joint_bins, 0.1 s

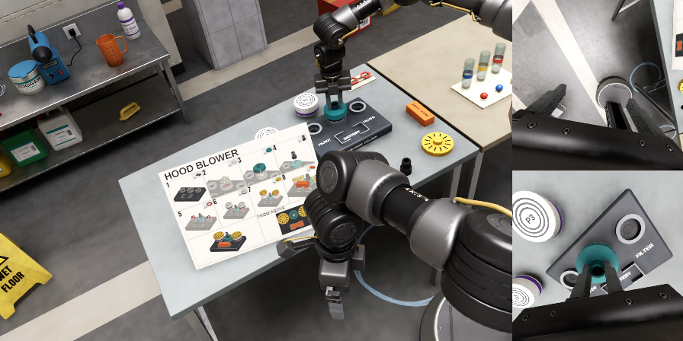R joints 99 38 -123 75 -65 14 -152, 592 -400 102, 0 1 -100, -98 -17 0, 24. L joints -42 137 48 110 -73 28 148, 480 366 318, 0 0 -100, 0 -100 0, 110. Torso joints 815. Base. Camera 390 792 1100, 29 -64 -71, -96 -22 -19

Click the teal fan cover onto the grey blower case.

126 127 128 127 129 128 128 0 128 128 128 128 128 128 128 255 128 128 128 128
